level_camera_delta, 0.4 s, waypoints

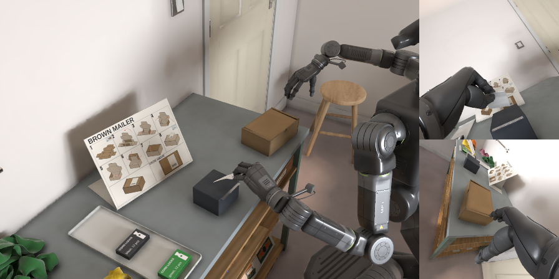R 388 926 1583, -15 99 -7, -87 -16 -47, 96, tips 15 -13 123, 21 106 124, 4 106 125, -12 107 121, -28 103 103. L 107 872 1020, -51 49 71, 40 86 -31, 0, tips 15 -38 124, 21 -49 125, 4 -54 125, -12 -54 121, -28 -49 109. Base. Camera 1831, 0 59 81, 100 0 0

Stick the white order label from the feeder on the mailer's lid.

R467496473503506493500t500500500i500500500m500500500r500500500l500501499 L493500554500501500500t502493498i499503499m500502499r500500500l500500500 B500500500
